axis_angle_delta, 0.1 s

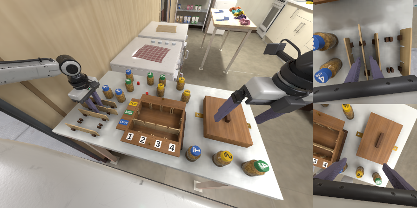R 397 -199 188, 11 2 -99, 21 -98 0, 128. L 404 418 27, 0 0 -100, -100 0 0, 30. Base. Head 15 51. Camera 143 20 500, 61 16 -78, 26 -97 0

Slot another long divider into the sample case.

right position: 0.0 0.0 0.0
left position: 0.0 0.0 0.0; rotation: -0.60 -0.80 0.00 0.1; gripper: 0.3
base: 0.0 0.0 0.0
head: -0.1 0.0
